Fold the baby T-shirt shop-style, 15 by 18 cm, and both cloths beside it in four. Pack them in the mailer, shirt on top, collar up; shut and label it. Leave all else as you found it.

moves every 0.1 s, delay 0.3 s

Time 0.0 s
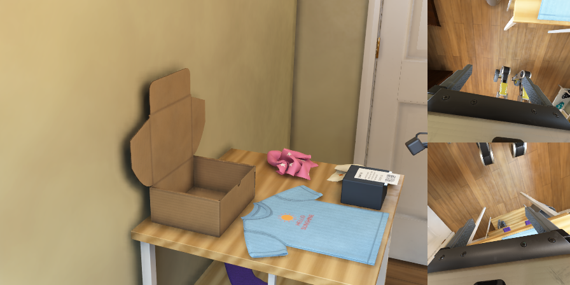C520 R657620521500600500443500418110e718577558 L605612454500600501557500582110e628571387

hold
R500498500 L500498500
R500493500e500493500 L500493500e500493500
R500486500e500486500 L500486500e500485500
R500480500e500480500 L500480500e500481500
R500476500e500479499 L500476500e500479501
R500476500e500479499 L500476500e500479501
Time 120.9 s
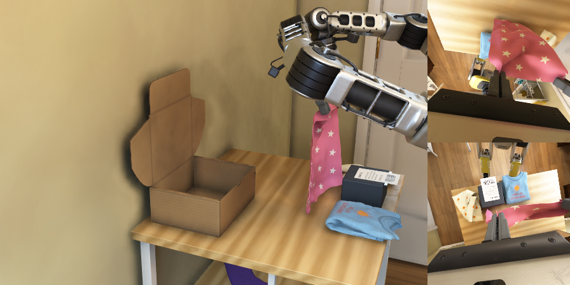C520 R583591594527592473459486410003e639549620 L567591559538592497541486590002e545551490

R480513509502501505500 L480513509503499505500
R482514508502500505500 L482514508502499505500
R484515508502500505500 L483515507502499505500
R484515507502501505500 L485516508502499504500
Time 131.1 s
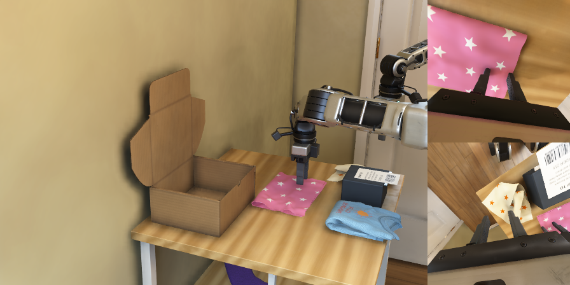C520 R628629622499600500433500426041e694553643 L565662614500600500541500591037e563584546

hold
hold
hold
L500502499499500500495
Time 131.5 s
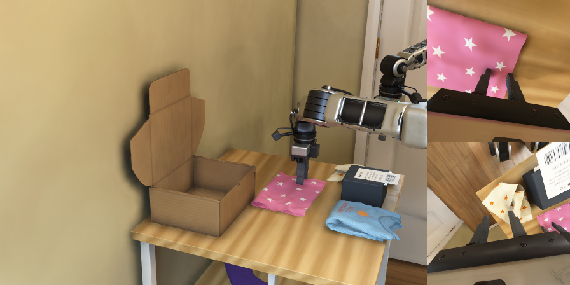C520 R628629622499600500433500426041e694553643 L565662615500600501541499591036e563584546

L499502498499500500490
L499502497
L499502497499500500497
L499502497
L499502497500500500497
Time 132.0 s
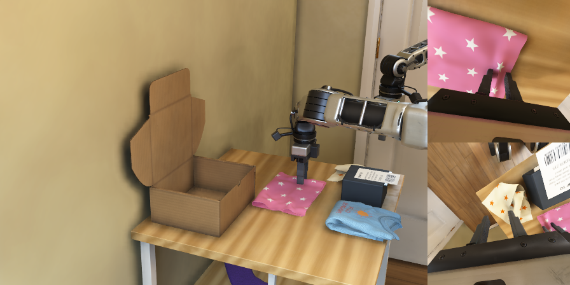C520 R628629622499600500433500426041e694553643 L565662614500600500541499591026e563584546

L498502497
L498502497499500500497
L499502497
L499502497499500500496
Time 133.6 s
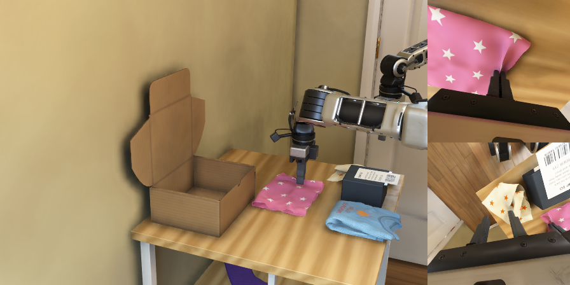C520 R628629621499600500433500426041e694553643 L563662611500600500541500591002e560583544

L500502499499500500510
L500502500
hold
L501502502500500500504
L502502502
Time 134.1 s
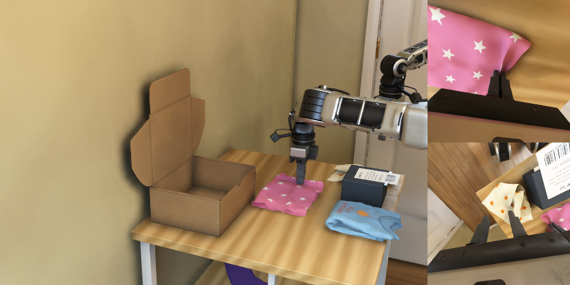C520 R628629621499600500433500426041e694553643 L563662611500600500541500591005e560583543

L502502502500500500504
L502502502
L502502502500500500504
L501502502
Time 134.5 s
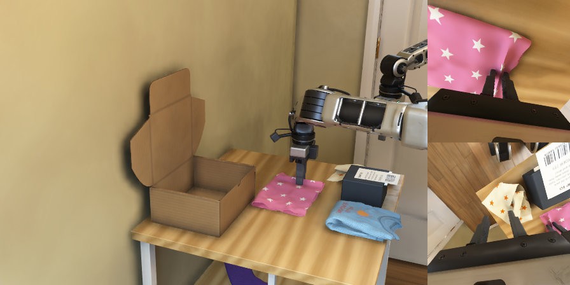C520 R628629621499600500433500426041e694553643 L563662612500600500541500591016e561583544

L501502502499500500505
L501502502
L502502502500501500504
L502502502
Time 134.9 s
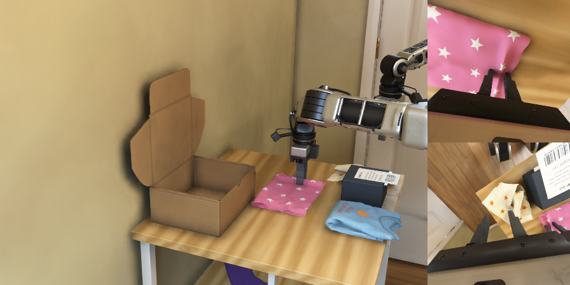C520 R628629621499600500433500426041e694553643 L564662613500600501541500591023e561583545

L502502502500500500504
L502502502
L501502502
hold
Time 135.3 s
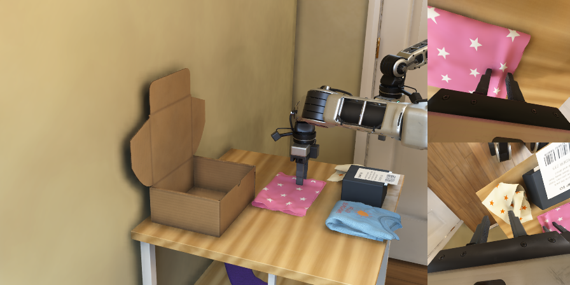C520 R628629621499600500433500426041e694553643 L564662614500600500542500591032e562583545

hold
L501502500
hold
hold
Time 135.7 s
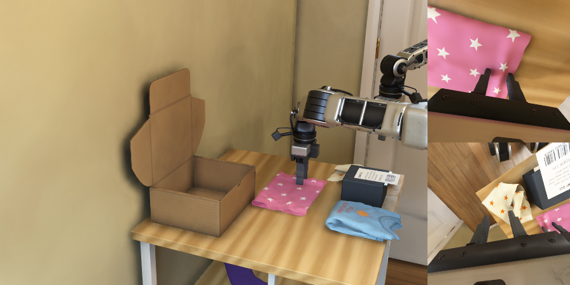C520 R628629621499600500433500426041e694553643 L565662614500600500541500591036e563584546

L501503500
L501505500500500499500
hold
L500505500500500500496
L500505499
L500505497500500500497
L499505497
L499505496499500500495
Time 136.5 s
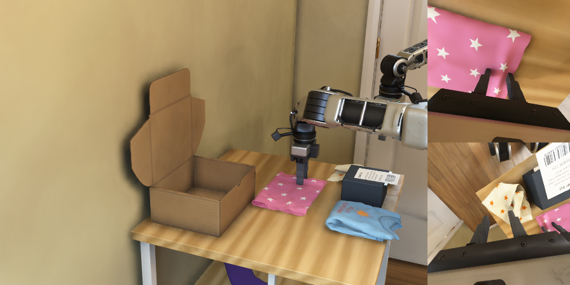C520 R628629621499600500433500426041e694553643 L565662615500600501541499591032e563584546

L499505496
L499505496499500500497
L499505496
L499505496499500500495e500497500
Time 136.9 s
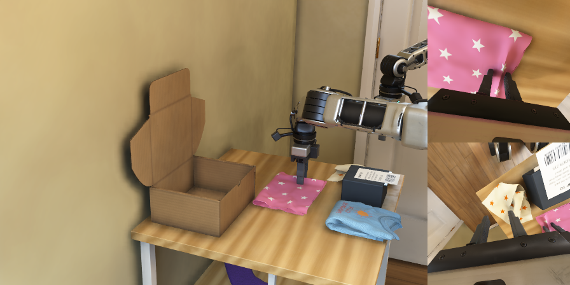C520 R628629621499600500433500426041e694553643 L565662614500600502541498591025e562584545

L498505496e500498500
L498505496499500500497
L498505495
L498505496499500500495
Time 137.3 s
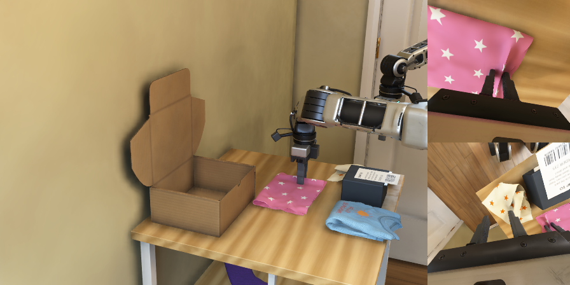C520 R628629621499600500433500426041e694553643 L564662613500600502541498591018e561583545

L498505496
L499505496499500500497
L499505496
L499505496
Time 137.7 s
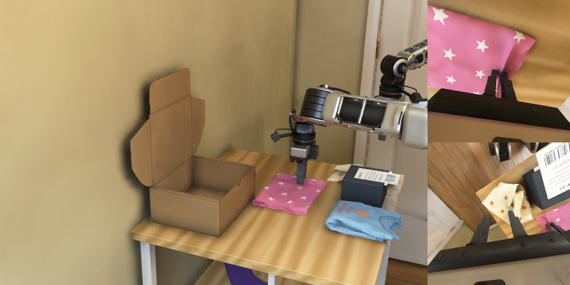C520 R628629621499600500433500426041e694553643 L564662613500600502541498591011e561582544

L498505496
L498505495
hold
hold
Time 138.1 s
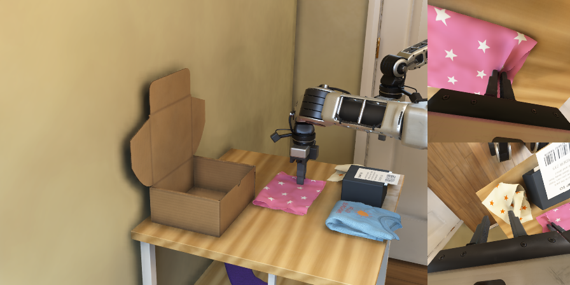C520 R628629621499600500433500426041e694553644 L564662612500600502541498591007e560582544

hold
hold
L499499497
L499493496
L498486497501500499495
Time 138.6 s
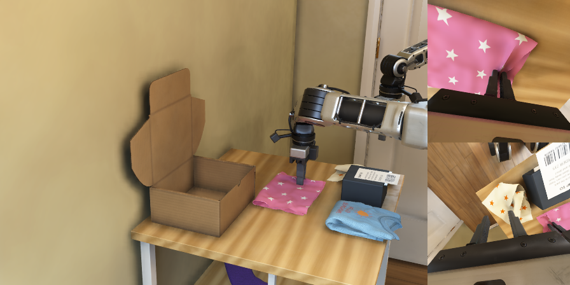C520 R628629621499600500433500426041e694553643 L563662611500600502541498591007e560582543

L498480495504500498500
L496480491507500497500
R500500500 L494482488510500495500
L493484486511500494500
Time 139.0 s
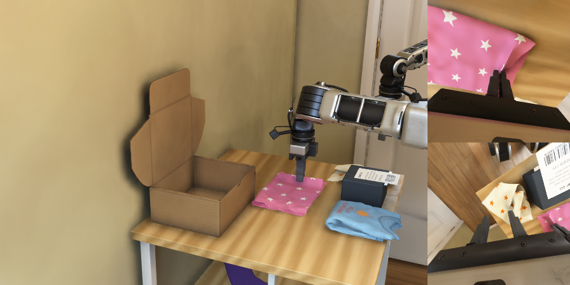C520 R628629622499600500433500426041e694553643 L563658610501600503541497591002e558580541

L493486485510500495500
L493487484510500495500e484492466
L492488483511500495500e485495463
L492491483511500495500
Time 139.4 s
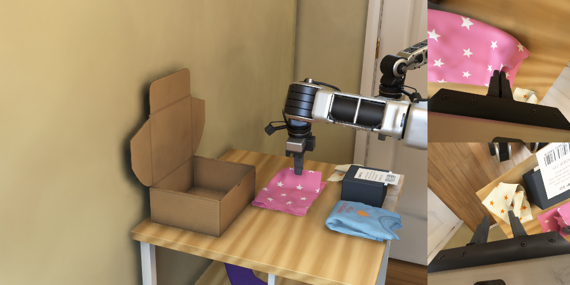C520 R628629622499600500433499426041e694553643 L560650604508598518541481589002e549575528

L493495484510500495500
L496498490506500497500
L498500496
hold
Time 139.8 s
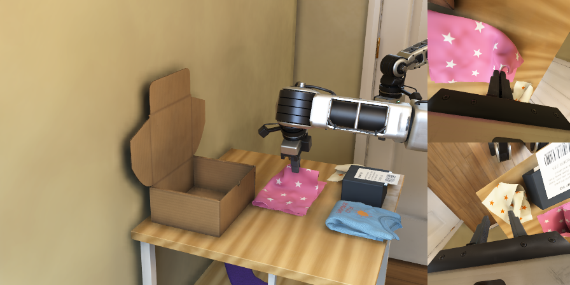C520 R628629622499600500433499426041e694553643 L557645597515593533539464585002e542574512

hold
hold
hold
hold
L502502504498500501500
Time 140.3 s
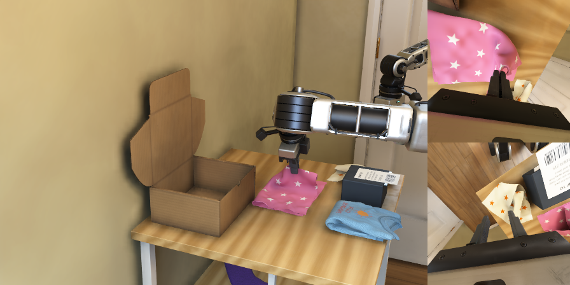C520 R628629622499600500433500426041e694553644 L556645595516592536538460583002e541575506

L504503508495500502500
L506505512493500503500
L506508514491500504500
L507510515490500505500
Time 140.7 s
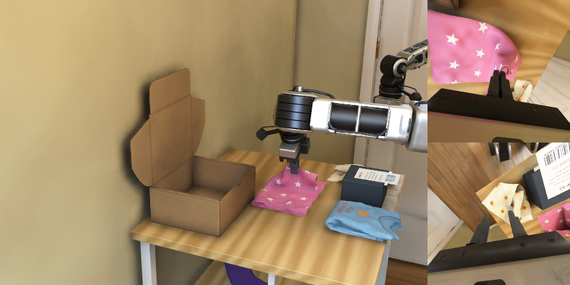C520 R628629621499600500433500426041e694553643 L557645596515593534538462584002e541575508

L507511515490500505500
L507511515491500505500
L507512515492500504500
L507513515492500504500
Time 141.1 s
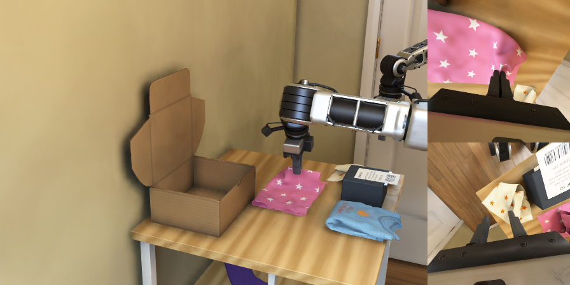C520 R628629622499600500433500426041e694553643 L560649602510597521540477589002e545574521

L506515513492500504500
L503516507494500503500
L500516500495500502500
L498514496497500502500e505503506
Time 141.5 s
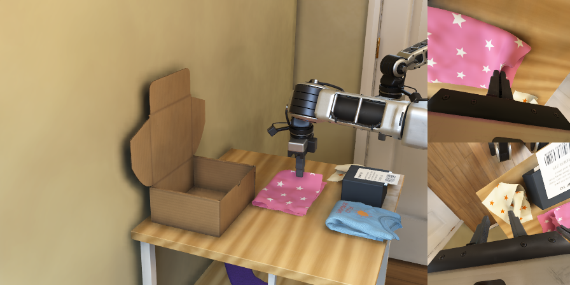C520 R628629622499600500433500426041e694553643 L563655609504600508541491591002e553577535

L498511495498500501510
L499505498
L501502502500500500517
L502501505
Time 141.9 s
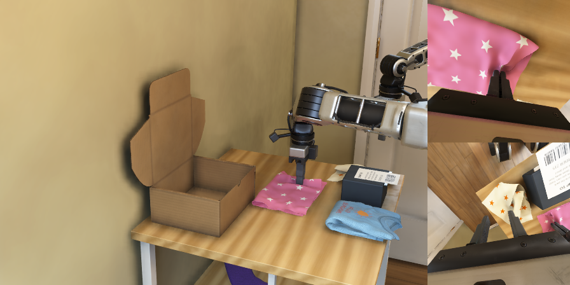C520 R628629622499600500433500426041e694553643 L563661609500600501541499591002e558581541

L503501506500500500514
L504501507
L504501508500500500513
L504501508
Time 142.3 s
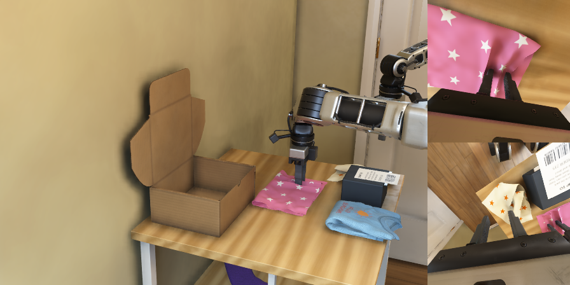C520 R628629622499600500433500426041e694553643 L563662610500600501541499591037e559581542

L503501507
L502501504
hold
hold
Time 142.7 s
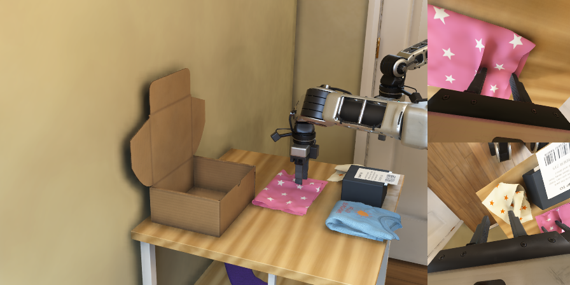C520 R628629622499600500433500426041e694553643 L564662613500600501541499591051e561582545

L502501502
L503501505500500500503
L503501506
L502501505
L502502504499500500500
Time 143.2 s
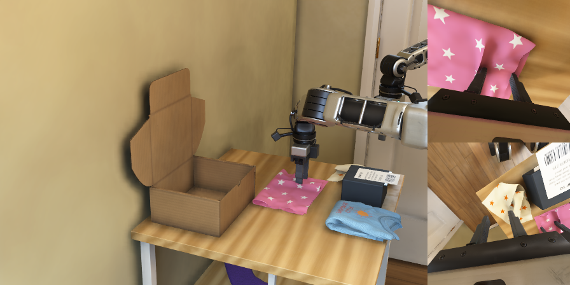C520 R628629622499600500433500426041e694553643 L565662614500600501541499591051e562583546

L501502502498500501500
hold
L500503499499501501495
L499503498
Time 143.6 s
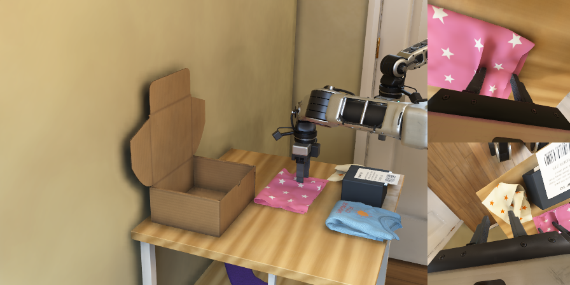C520 R628629621499600500433500426041e694553643 L566662616500600500541500591054e565584548

L499503497499500500495
L498503496
L498503496499500500495
L498503496
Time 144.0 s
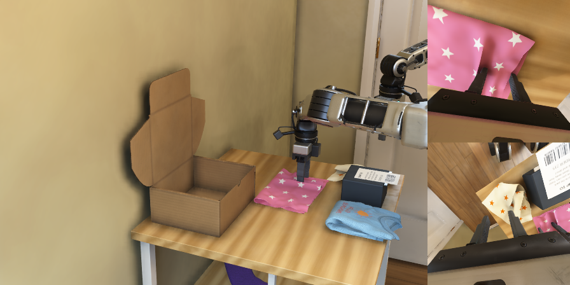C520 R628629622499600500433500426041e694553643 L566662616499600499542501591049e566584549

L498503496498500501496
L498503496
L498503496499500500494
L497503495499500500500
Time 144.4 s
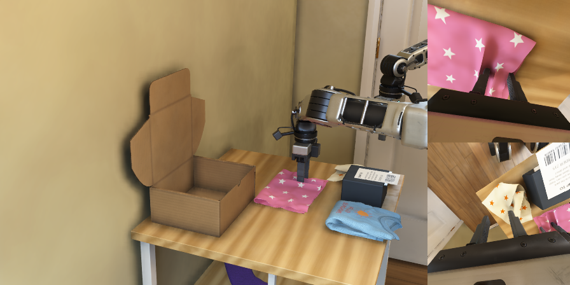C520 R628629622499600500433500426041e694553643 L565662615499600499541501591039e565584548

L497503495499500500496
L498503496498500501500
L498503496498500501495
L498503496
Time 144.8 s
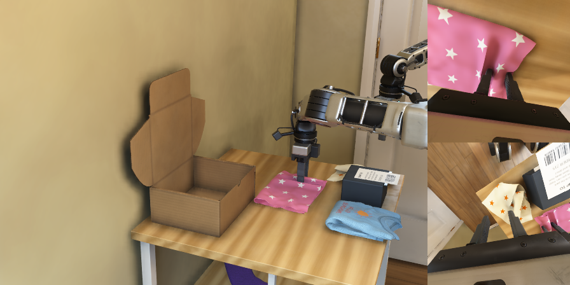C520 R628629622499600500433500426041e694553643 L565662614499600498541502591030e564584547

L498503496499500500495
L498503496
L498503496498500500495
L498503496498500501500
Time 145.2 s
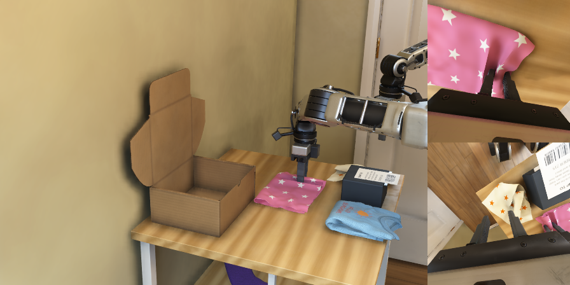C520 R628629622499600500433500426041e694553643 L564662613498600497542503591021e564583547

L498503496498500501495
L498503495
L498503496499500500494
L498504496499500500494
